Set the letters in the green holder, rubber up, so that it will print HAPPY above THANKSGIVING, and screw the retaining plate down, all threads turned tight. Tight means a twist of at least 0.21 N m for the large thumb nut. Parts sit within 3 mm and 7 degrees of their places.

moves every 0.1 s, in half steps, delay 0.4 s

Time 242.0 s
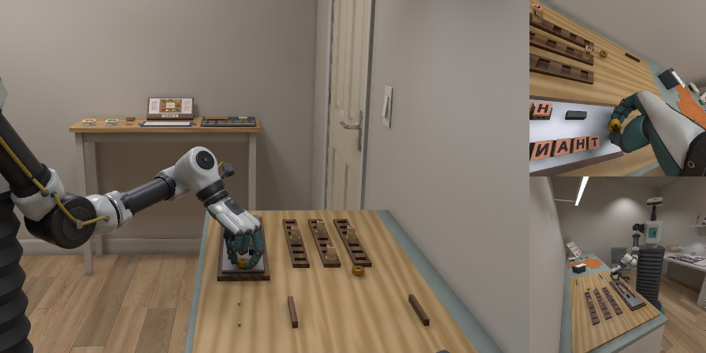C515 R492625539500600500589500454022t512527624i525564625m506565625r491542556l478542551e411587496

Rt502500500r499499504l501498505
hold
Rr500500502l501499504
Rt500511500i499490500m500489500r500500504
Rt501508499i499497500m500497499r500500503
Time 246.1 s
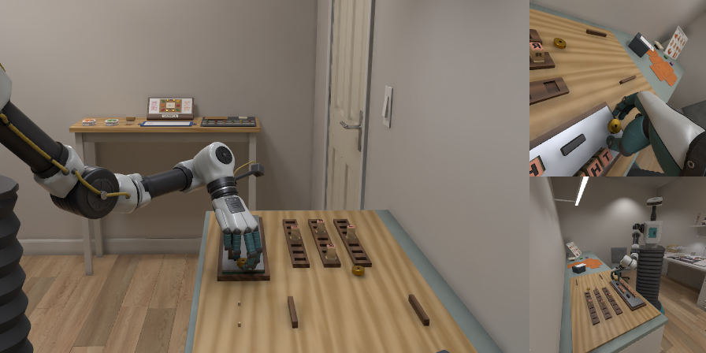C515 R492625539500600500562500422038t515520624i524573625m507573625r490541564l478540558e416581503

Rt501504499i499498499m500499499
Rt502515495i499496497m499497497r500500498l500501498
Rt503527489i498490495m499491494r500500497l500500497
R499496498500504500500t504533486i498486495m499487494r500500497l501500497
R499494498502522499500r500500497l501500497
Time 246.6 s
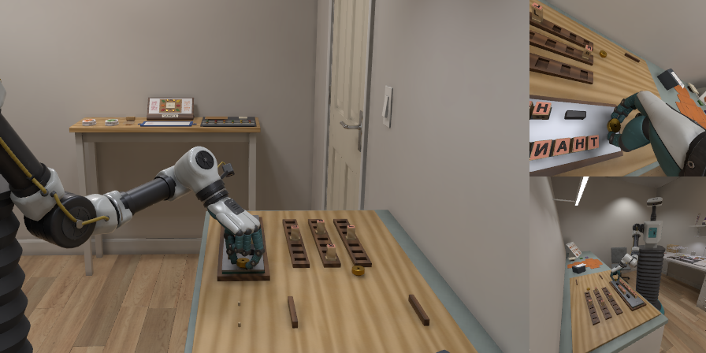C515 R492625539500600499589499454022t514527625i524564627m507565626r490540566l479539560e411587496

R499494498502544499500t504531487i498483495m500486495r500500497
R499494498500556500500m500487495r500500497l500500498
R499494498498560501500r500500497l500500498
R497494497498560501500t507532486m499486494l500501498
R497494497500560500500r500501497l500501498
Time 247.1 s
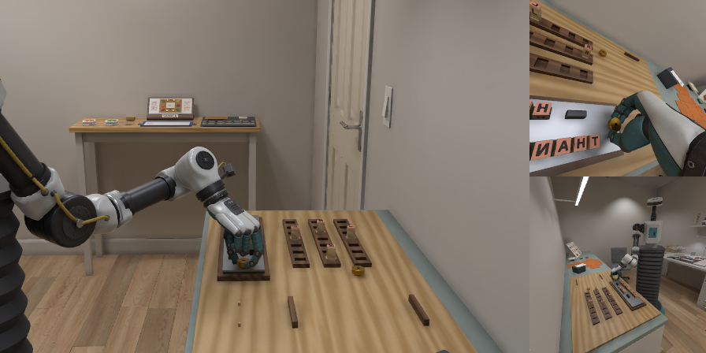C515 R491625540500600500587500450019t515531624i524565625m506564624r490540563l479539556e412586497

R496494495500560500500
R496494495500558500500t514531487i496488495l500501498
R496494495500540500500
Rt517530488i496486495m500489496r500501499l500501499
hold
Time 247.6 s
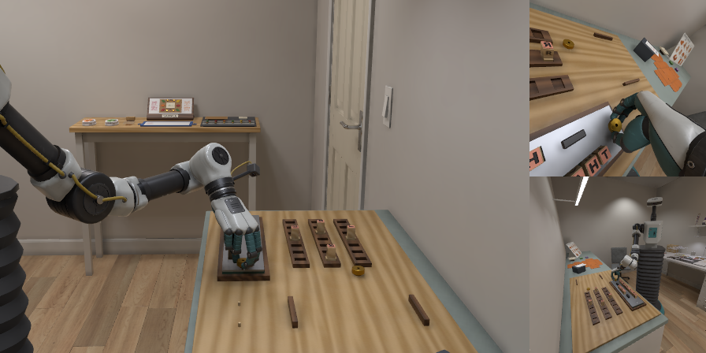C515 R492625540500600500555500416017t507531623i525562625m506565624r490540559l479540553e419577506

hold
R500494500500520500500t517528488m499491496r500501499
R499494498500536500500
R499494498500534500500t518526489m499492496r499501499
Ri497484494m500496499
